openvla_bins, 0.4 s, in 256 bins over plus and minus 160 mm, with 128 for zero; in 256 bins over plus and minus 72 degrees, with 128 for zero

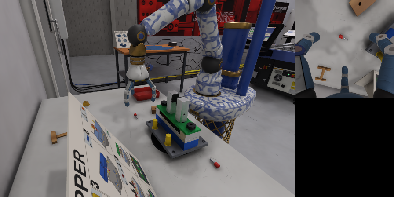R -44 -4 678, -2 90 44, 41 41 -81, 117, tips 0 -67 147, 57 33 147, -58 33 147. Base. Camera 394, 2 -90 -44

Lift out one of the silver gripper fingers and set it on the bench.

145 96 96 128 128 128 157 128 135 128 118 122 128 138 122 128 128 128 128
